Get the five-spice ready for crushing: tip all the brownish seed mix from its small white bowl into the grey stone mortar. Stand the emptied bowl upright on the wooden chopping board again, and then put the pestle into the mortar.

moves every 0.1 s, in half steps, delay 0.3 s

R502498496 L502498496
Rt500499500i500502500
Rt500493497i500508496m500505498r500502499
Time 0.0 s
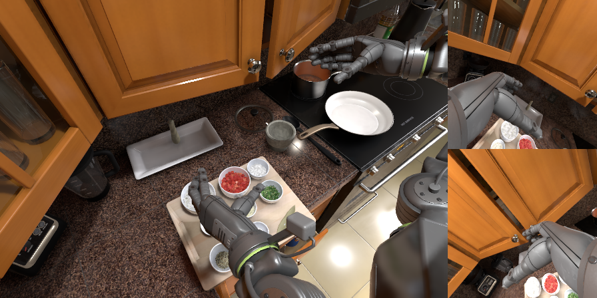C551 R543565350405526482485511598081t513490603i518589604m503590605r489590602l476588586e648592353 L498588305519540590597508476080t513510603i518411604m503411605r489410602l476412586e476611207

Rt500486493i500514493m500511494r500508496l500504497
Rt499484489i500518488m500516490r500512493l499510493
Rt500487490i500514490m500515489r500517488l498515486
Rt500492492i500509492m500511491l498513488
Ri500506494m500505495r500508493
Ri500505495
Ri500504495l499503496
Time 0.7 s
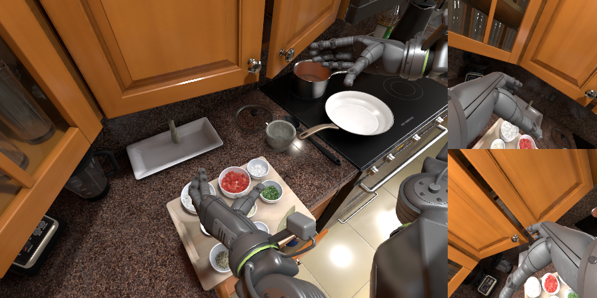C551 R543565350405526482485511598081t512473593i518605596m503605596r489603595l476596580e648592353 L499588305519540590597508476080t513510603i518411604m503411605r489410602l476412586e476611207

R500508504i500504496
R497524518i500504496
R495546536502496498500i501503496
R492564554504492498500i501503496
R490582566508486496500i500503496
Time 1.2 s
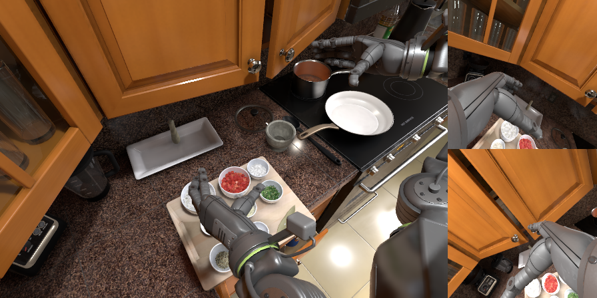C551 R543565350405526482485511598081t512469589i517609593m503610591r489611588l474604571e648593353 L499588305519540590597508476080t513510603i518411604m503411605r489410602l476412586e476611207

R486600572510480492500i500503496
R480614567514474488500i500502496
R474622559518468487500l500501499
R465628541520462485500 L500500496
R457630523522460485500i500499500
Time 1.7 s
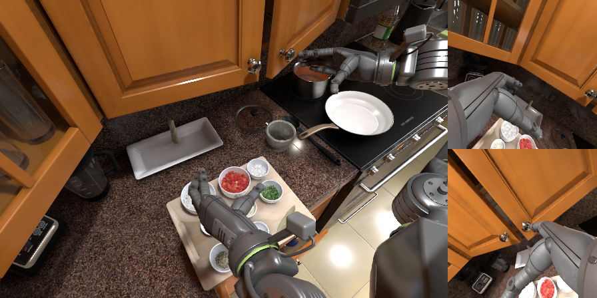C551 R540579361407529476477508597081t512469589i517610592m503610591r489611588l474605571e651603352 L499588305519540590597508476080t513510603i518411604m503411605r489410602l476412586e476611207

R450630499522458483500
R447626474522460483500
R445618452522458483500
R446608432522458483500
R444600420522458485500
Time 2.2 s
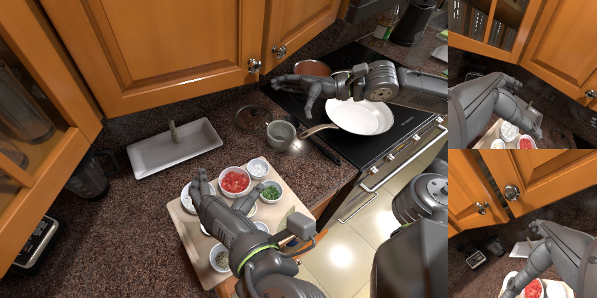C551 R533606369420542457452499588081t512469589i518611589m503610591r489611588l474605570e651608354 L498588305519540590597508476080t513510603i518411604m503411605r489410602l476412586e476611207

R442596412522458485500
R440594410522458485500
R441592408522458483500
R441592406520458483500
R441592406520458485500
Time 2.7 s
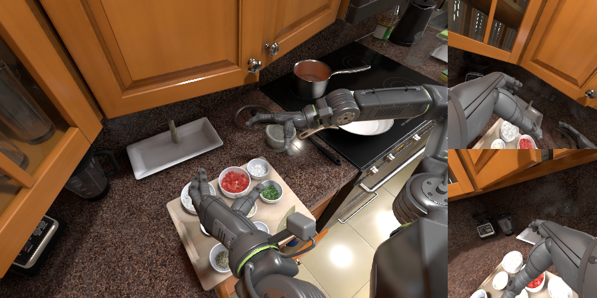C551 R521630356441558444427493569081t512469589i518610590m503610591r489611588l474605570e639607364 L498588305519540590597508476080t513510603i518411604m503411605r489410602l476412586e476611206

R441592406520458485500
R441592404522460485500
R443590406520462487500e359546524
R443588408518468489500e364542514
R448582415514474490500e376544503
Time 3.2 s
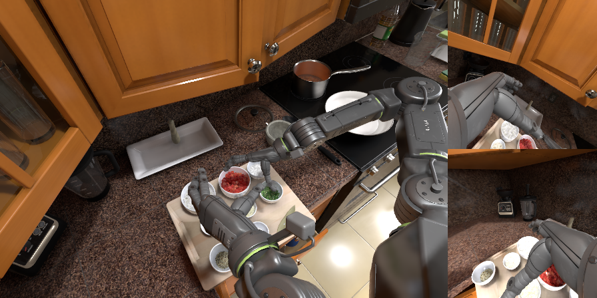C551 R508652335471574440408495539081t512469589i518610590m503610591r489611588l474605570e610615378 L498588305519540590597508476080t513510603i518411604m503411605r489410602l476412586e476611207

R454574421510482492500e388544493
R462564431506488496500
R468554443504494498500
R477540459
R489522476
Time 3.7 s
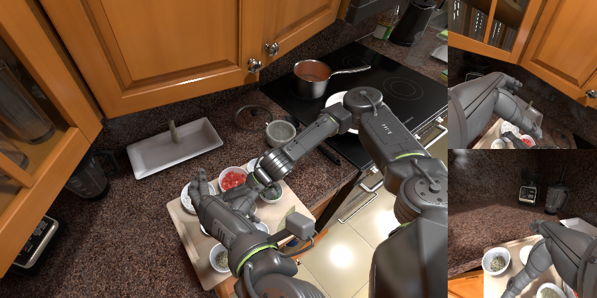C551 R498669319488582444402499519081t512469589i518610590m503610591r489611588l474605570e589622380 L498588305519540590597508476080t513510603i518411604m503411605r489410602l476412586e476611207

hold
hold
hold
hold
hold
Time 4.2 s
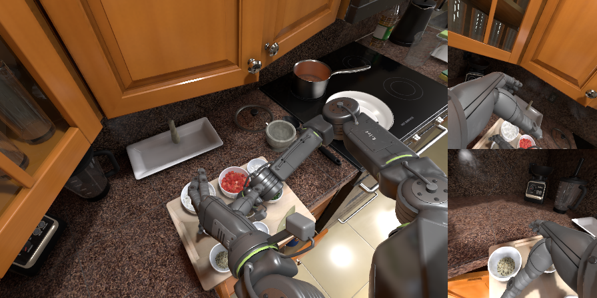C551 R493677311491583445401500517081t512469589i518610590m503610591r489611588l474605570e579628378 L498588305519540590597508476080t513510603i518411604m503411605r489410602l476412586e476611207

R502498496
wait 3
R500510486t500502502i500496503m500498502r500498502l501498503
R497522476t500508507i500491507m500492507r500492507l502493508
R495534464t500511509i500487509m500488509r500488509l502490511
R495542460t500510507i500489508m500488508r500489508l501491509
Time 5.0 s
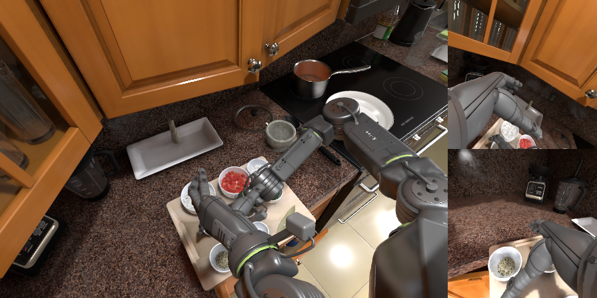C551 R493677311490583445401500517081t512469589i518610590m503610591r489611588l474605570e579628378 L498588305519540590597508476080t513510603i518411604m503411605r489410602l476412586e476611207

R495548462i500495503m500495503r500494504l501495504
R497550468t500504502i500497502m500497502r500497502
R499548478t500500501i500498501
R501542482t500498498i500495502m500497501
R500536488t500497498i501500500m500499500
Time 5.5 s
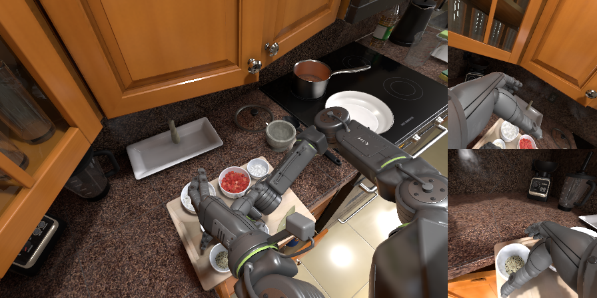C551 R492685305491583445401500517081t512481598i517596600m503597601r489598598l477593582e575634375 L498588305519540590597508476080t513510603i518411604m503411605r489410602l476412586e476611207

R500528490t500502501i500501500
R500518494t500505502i500499500m500499500
R500508496502500500500t501500500i500501499m500501500
R502502498t500501500i500499500m500500501
Rt500506502i500497501m500498501
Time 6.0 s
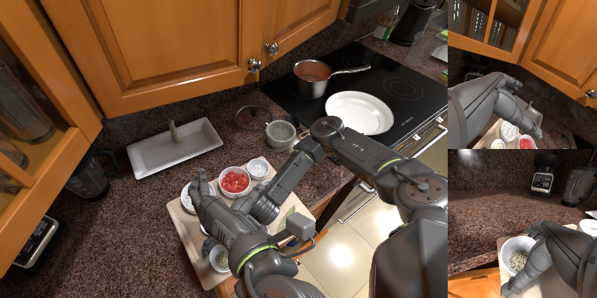C551 R491693302491583445401500517081t512481599i518595601m503595601r489597599l477592583e573641372 L498588305519540590597508476080t513510603i518411604m503411605r489410602l476412586e476611207

Rt500501501i500502499m501500500
Ri500502500m500501500l499501499
R500500496t500502502i500500501m500496503r500495503l499493505
R498504496t500504503i500497503
R498506496t500506502i500494503m500494502r500494503l500495503
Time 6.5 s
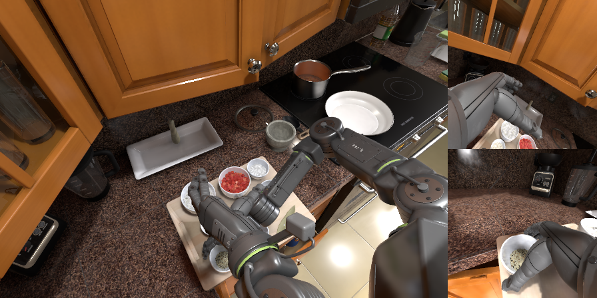C551 R491694302491583445401500517081t513485601i518594601m504595602r489597599l477592583e573642372 L498588305519540590597508476080t513510603i518411604m503411605r489410602l476412586e476611207

Rt500507502i500494503m500494501r500494501l500496502
Rt500501500i500494502m500495500r500494501l500496502
Rt500497499i500501500m500494500r500495500l500496502
Rm500495500r500495500l500495502
Rm500494500r500495500
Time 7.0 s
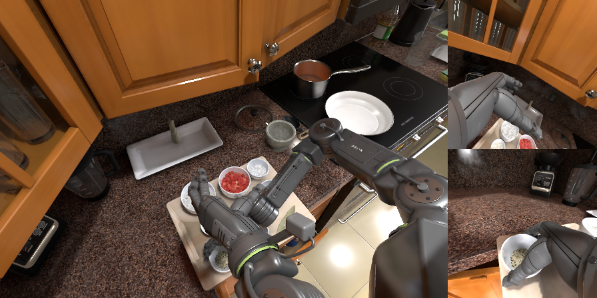C551 R491695301491583445401500517081t513490603i518590604m504587605r490587602l477581589e572642372 L498588305519540590597508476080t513510603i518411604m503411605r489410602l476412586e476611207

Rm500494500r500495500l500496501
Ri500499500m500495500r500495500l500494501
Rt500505501i500496501m500499500r500499500l500505498
Rt499512503i500494502m500499500
R502492498t499517504i500492503m500496500
R502478498t499515503i499492502m500494500e496484506
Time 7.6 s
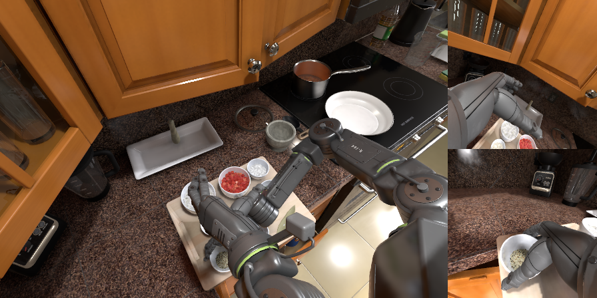C551 R491695301491583445401500517081t513487602i518590604m504580605r490579602l477573592e572642372 L498588305519540590597508476080t513510603i518411604m503411605r489410602l476412586e476611207

R502456498t500518504i499486503m500488500r500498500l500499501e496474510
R502434498r500494500l500495502e496462514
R504412504i499489502e501452518
R510394514t501521504i499491502r500498500e511438524
R521392539
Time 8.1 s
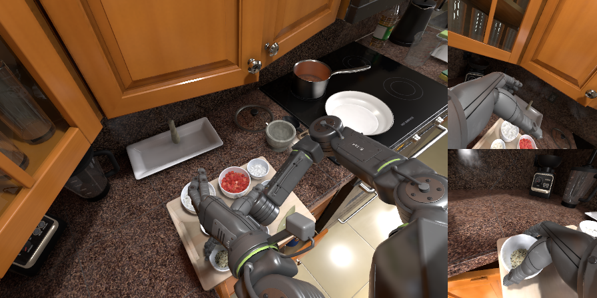C551 R491691301491583445401500517080t512491604i518585605m503580605r490579602l476580590e572640372 L498588305519540590597508476080t513510603i518411604m503411605r489410602l476412586e476611207

R534408569
R547436597502500500500
R557464614504500500500t498520504
R561484624508502498500
R560496626512502496500
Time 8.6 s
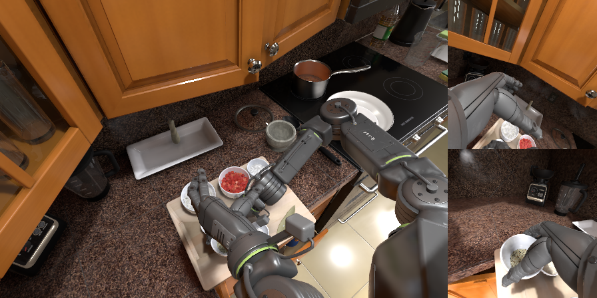C551 R494671309491583446401500517080t514491604i518586605m503580606r489578602l477574592e577628377 L498588305519540590597508476080t513510603i518411604m503411605r489410602l476412586e476611207

R560500626514504496500
R558502626516504496500
R558500626518504497500
R560500626518504497500
R560498626518504497500
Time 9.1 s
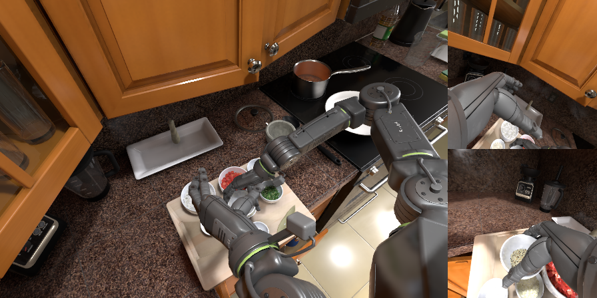C551 R507669335491587451402500519081t513490603i518585605m503580606r489578602l477574592e600618380 L498588305519540590597508476080t513510603i518411604m503411605r489410602l476412586e476611207

R560500626518504497500
R561500624520504495500
R561500624520504495500
R561498624520504495500e538492485
R559498624518504497500e530496489
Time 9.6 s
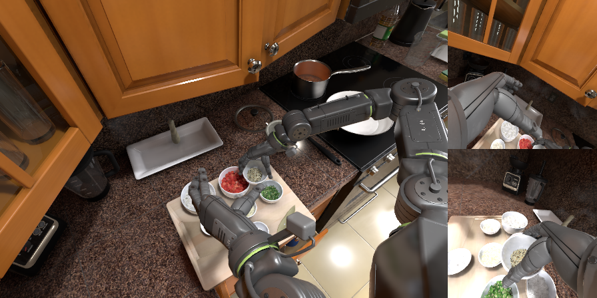C551 R519669362492592463402500522081t513490603i518585605m503580606r489578602l477574592e617613376 L498588305519540590597508476080t513510603i518411604m503411605r489410602l476412586e476611207

R561500624518504497500e524500491
R561500624518504497500t498520504m501489499e516500492
R561500624518504497500
R561498624518504497500
R559498622518504497500
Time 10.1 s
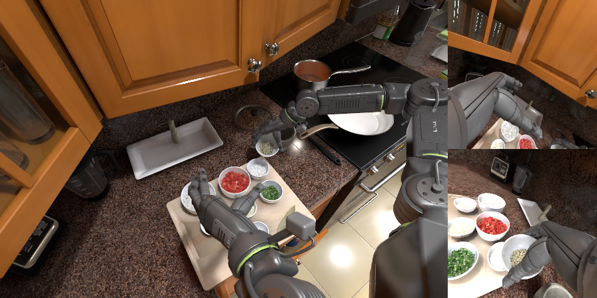C551 R532670389494597475403500524080t513490603i518585605m503580606r489578602l477574592e626611373 L498588305519540590597508476080t513510603i518411604m503411605r489410602l476412586e476611207

R557500618516504496500
R553500610514504496500
R547500599
R542498587
R534498573504500498500
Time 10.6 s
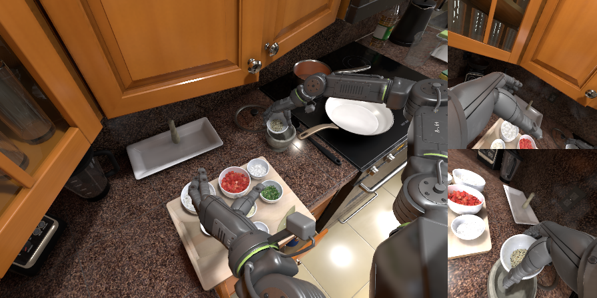C551 R544670416495599486404499527080t512490603i518585605m503580606r489579602l477574592e627611372 L498588305519540590597508476080t513510603i518411604m503411605r489410602l476412586e476611206

R525498553
R515498528
hold
R502496498502500500500
hold
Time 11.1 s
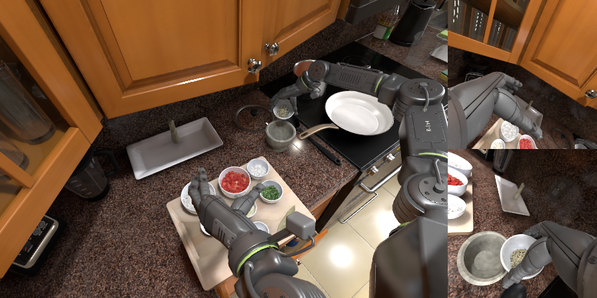C551 R552670433496599489404499527080t512490603i518585605m503580606r489579602l477574592e620613375 L498588305519540590597508476080t513510603i518411604m503411605r489410602l476412586e476611206

hold
hold
hold
R500498496510498496500
R500500494518496493500
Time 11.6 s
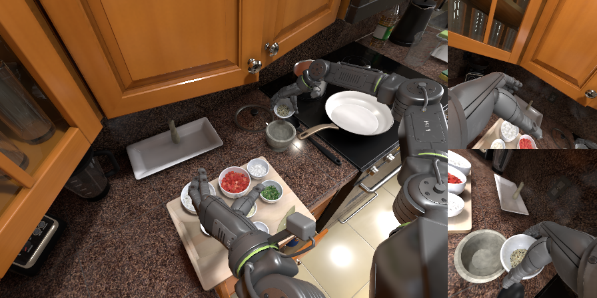C551 R552670433496599490404499527080t512490603i518585605m503580606r489579602l477574592e620613375 L498588305519540590597508476080t513510603i518411604m503411605r489410602l476412586e476611206

R498502492530492489500
R498504488536490487500
R496506488540488487500
R496510486542486485500
R496510486544486485500
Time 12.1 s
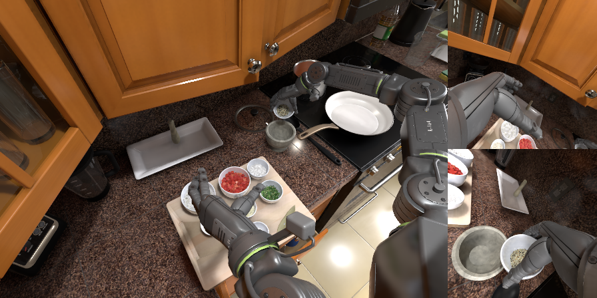C551 R552671433501600501403501525080t512490603i518585605m503580606r489579602l477574592e622612375 L498588305519540590597508476080t513510603i518411604m503411605r489410602l476412586e476611206

R496512486544486485500
R496510484544486485500
R497510482544486485500e512500494
R497508482544486483500e512504496
R497506482544486483500t500519504i499492502m501489499r500497501
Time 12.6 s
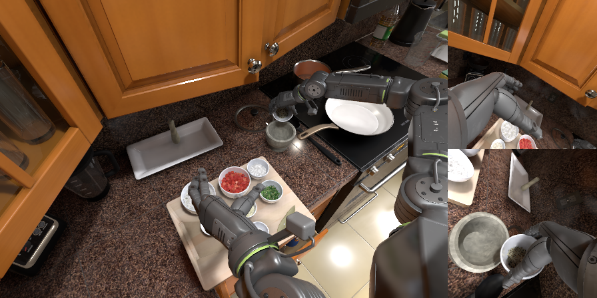C551 R551673432510594532401505516080t512490603i518585605m503580606r489578602l477574592e626610373 L498588305519540590597508476080t513510603i518411604m503411605r489410602l476412586e476611206

R497500482544486485500
R497502482544486485500
R497500482542488485500t499519504i499491502m501489499r500499500
R497498482542488485500
R496498484540488485500
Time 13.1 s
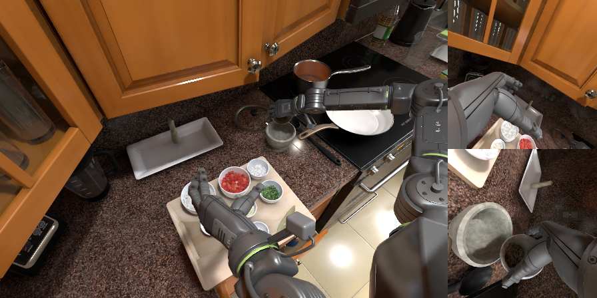C551 R551675430515578561401512509081t513490603i518586605m503580606r489578603l477574592e629610371 L498588305519540590597508476080t513510603i518411604m503411605r489410602l476412586e476611206

R498498484538488487500
R498498486536488487500
R498498484534490489500
R498500484534490487500
R500500484532490489500
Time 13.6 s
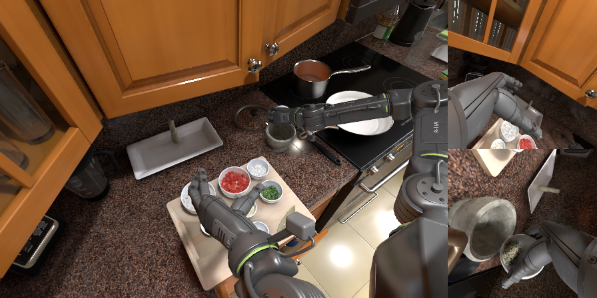C551 R550675428516555582402521506081t513490603i517586605m504580606r489578603l477574592e629611371 L498588305519540590597508476080t513510603i518411604m503411605r489410602l476412586e476611206

R500500486532490487500t498519504
R500500486532490489500
R500500486534490489500
R500502486532490489500
R502502486530490489500
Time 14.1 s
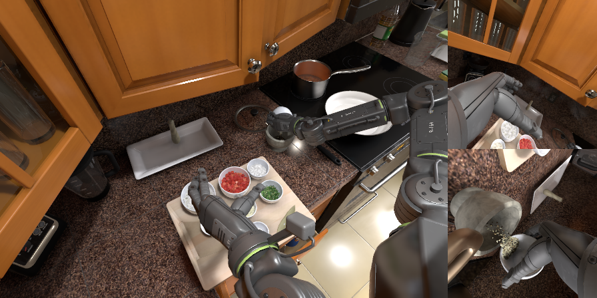C551 R549674426514532594404528504081t513490603i518586605m504580606r489578603l477574592e628612372 L498588305519540590597508476080t513510603i518411604m503411605r489410602l476412586e476611206

R502502488528492489500
R502500490524492491500
R502500492520494493500
R502500494512496496500
hold
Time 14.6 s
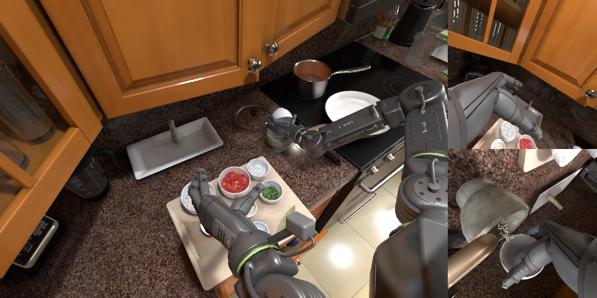C551 R549674424509510599406535505081t513490603i518586605m504580606r489579603l477574592e625613373 L498588305519540590597508476080t513510603i518411604m503411605r489410602l476412586e476611206

R502498496
hold
hold
hold
R496482500492502502500
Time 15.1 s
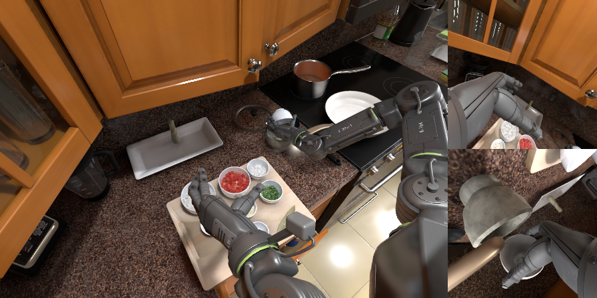C551 R549674423506503600407537505081t513490603i518586605m504580606r489579603l477574592e624614374 L498588305519540590597508476080t513510603i518411604m503411605r489410602l476412586e476611206

R490468502484504504500
R480452493472508507500
R473448479466508509500
R465456457460508509500
R464468441456508511500
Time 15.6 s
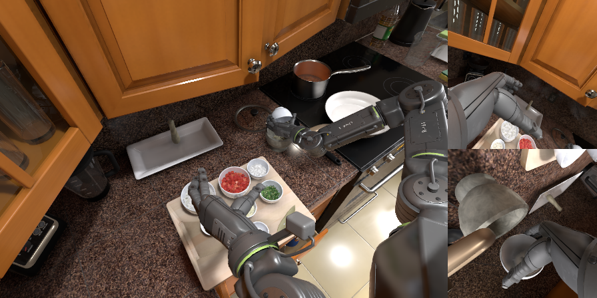C551 R548672424508508599407536504081t513490603i518586605m504580606r489579603l477574592e625613373 L498588305519540590597508476080t513510603i518411604m503411605r489410602l476412586e476611206

R464482429454510511500
R464488425454510511500
R466494423454510509500
R466496421454510509500
R466496419454510511500
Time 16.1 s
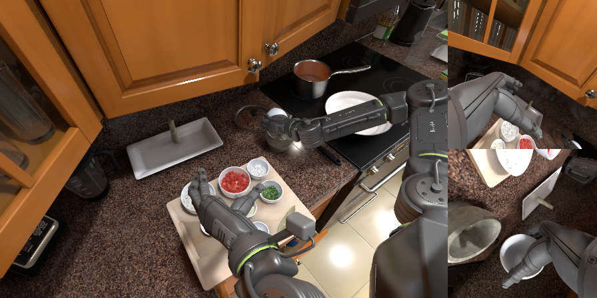C551 R541666414513538591405530501081t513490603i518586605m504580606r489579603l477574592e626612373 L498588305519540590597508476080t513510603i518411604m503411605r489410602l476412586e476611206

R466494421454512511500
R464496419452512511500
R464496419452510511500
R464496419454510511500t498518503r501499500
R464498419454510511500
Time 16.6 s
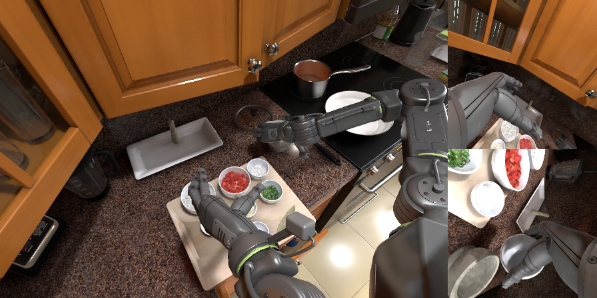C551 R534666397515567572403523499081t513490603i518586605m504580606r489579603l477574592e622612375 L498588305519540590597508476080t513510603i518411604m503411605r489410602l476412586e476611207

R464498417454510511500
R462498415454510511500
R462498413454510511500
R462500411452510511500
R462500411452510511500
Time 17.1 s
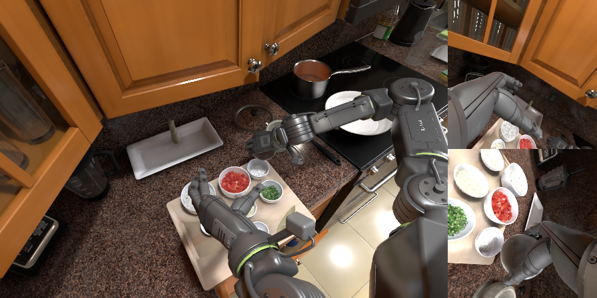C551 R526667380514589544401515500079t512492604i517585605m504580606r490579603l477574592e616613377 L498588305519540590597508476080t513510603i518411604m503411605r489410602l476412586e476611207

R461500409452510511500
R459502407454510511500
R459502403454510511500t500516503m500489499r500498500e452502509
R457502399454510511500e452500509
R457502397454510511500
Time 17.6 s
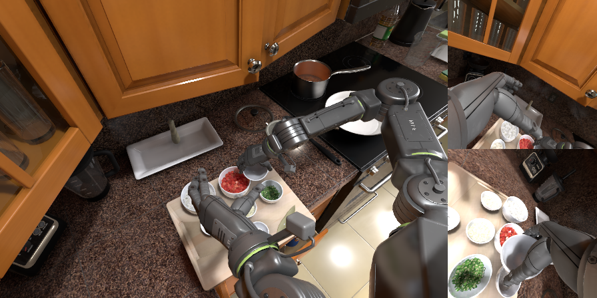C551 R516668358508599507400508504078t512492604i517585605m504580606r490579603l477574592e607615379 L498588305519540590597508476080t513510603i518411604m503411605r489410602l476412586e476611207

R455504393452510511500
R453504387452510509500
R449506381454510509500
R447506376456510511500
R446512374460510511500
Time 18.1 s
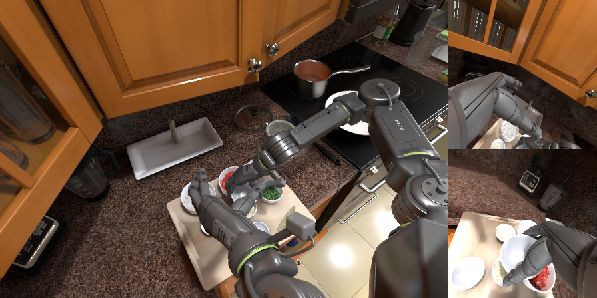C551 R507669338501597476400503509079t512491604i517585605m503579605r490578602l477574592e598616380 L498588305519540590597508476080t513510603i518411604m503411605r489410602l476412586e476611207

R447522376464508509500t501517503i499493501e410548483
R453544389474506507500
R463568407484504504500
R476584435
R487590462
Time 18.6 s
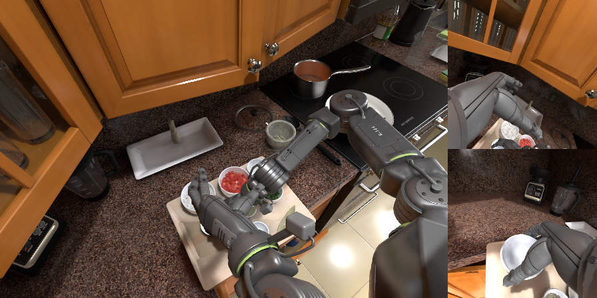C551 R495671312493586449401501515078t513491604i517584605m503579605r490578602l477574592e582623379 L498588305519540590597508476080t513510603i518411604m503411605r489410602l476412586e476611207

R497584482
R500572494
R502556498
R502542500e498520492
R502526498e496510496
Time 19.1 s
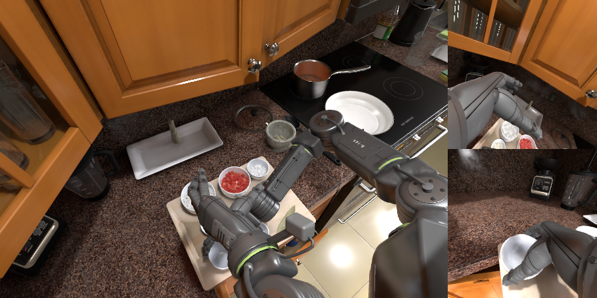C551 R491688301491583445401501517078t513492604i517584605m503579605r490578602l477574592e571636374 L498588305519540590597508476080t513510603i518411604m503411605r489410602l476412586e476611207

Rt499517503i500494501r500498500e496502498
hold
hold
Rt496517503
hold
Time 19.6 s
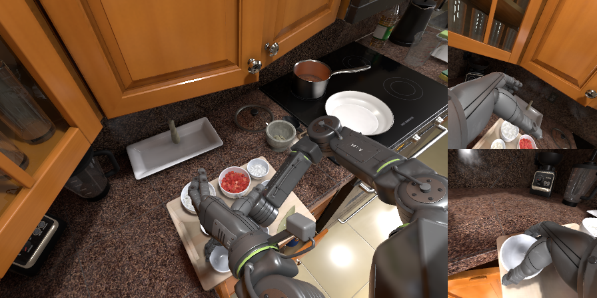C551 R491695301491583445401500517078t515491604i518584605m503579605r490578602l477574592e571640372 L498588305519540590597508476080t513510603i518411604m503411605r489410602l476412586e476611207

Rt498508502i500497501m500494500r500499500l500501500
R502500498t500501500i500500501m500499500r500500501l500501500
Rt501500500i500501500m500501500r500501500
Rt500499500i499500500m500502500r500502500l500501500
Ri500501500m500502500r500503500l500502499
Rt499499500i500502500m500503500r500503500l500503499
R502490500t499495497i500506497m500511498r500511498l500510496
R500476500t497492494i500511494m500514496r500515496l500513493
R500452498t497493495i499511494
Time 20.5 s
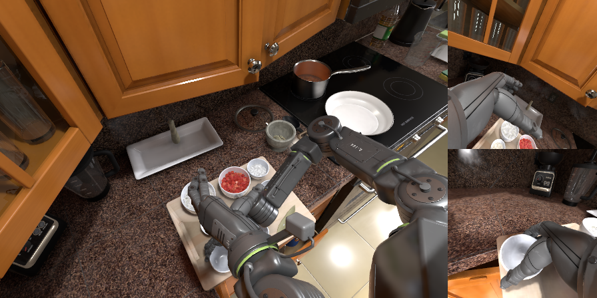C551 R491695301491583445401500517081t515487603i518587605m503581605r489580603l477576591e571640372 L498588305519540590597508476080t513510603i518411604m503411605r489410602l476412586e476611207

R500430498t497499499i500507496m500505498l500507496
R502410504t502502502i500502498r500502499
R500394516t503503502l499507495
R495388538498504502500t501502501l500503498e519430525
R488396566496512504500t498501500l499503498
